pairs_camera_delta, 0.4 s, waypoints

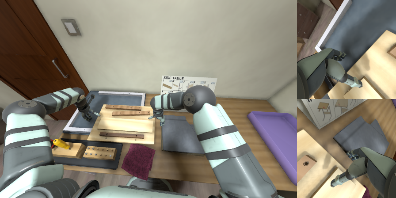R 51 158 727, -49 54 69, 87 39 31, 81, tips 13 -10 103, 18 89 104, 4 90 105, -11 90 102. L -408 135 750, 50 61 62, 86 -29 -41, 81, tips 13 10 103, 17 -88 105, 4 -89 105, -10 -90 102. Base. Head 6 48. Camera 719, 0 -67 -74

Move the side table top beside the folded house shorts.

R: position x=-36 y=+1 z=+9 rotation rx=+0.3 ry=-3.2 rz=+0.3 thumb thumb_x=+0 thumb_y=+0 thumb_z=+0 index index_x=+0 index_y=+0 index_z=+0 middle middle_x=+0 middle_y=+0 middle_z=+0 ring ring_x=+0 ring_y=+0 ring_z=+0 | L: position x=+39 y=+8 z=+3 rotation rx=+0.7 ry=+1.1 rz=-1.6 thumb thumb_x=+0 thumb_y=+0 thumb_z=+0 index index_x=+0 index_y=-1 index_z=+0 middle middle_x=+0 middle_y=+1 middle_z=+0 ring ring_x=+0 ring_y=+1 ring_z=+0 | base forward=+0 left=+0 turn_left=+0.0
